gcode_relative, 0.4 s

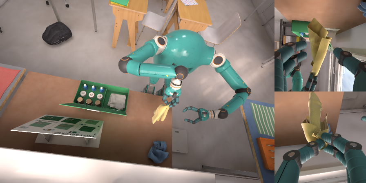R 495 -126 336, 34 13 -93, -4 99 12, 0, tips 0 -1 144, 12 10 148, -12 12 144. L 497 68 203, 9 -91 -41, 99 10 0, 49, tips 0 34 146, 12 -33 147, -12 -33 147. Base. Camera 799 -416 1028, -45 11 -89, -12 98 18

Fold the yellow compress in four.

T1 G91 G1 X-6.4 Y3.8 Z-0.3 A0.0 B-0.1 C-10.7 S0.0
T2 G91 G1 X-2.1 Y-10.2 Z2.0 A-0.4 B-0.4 C3.2 S49.6
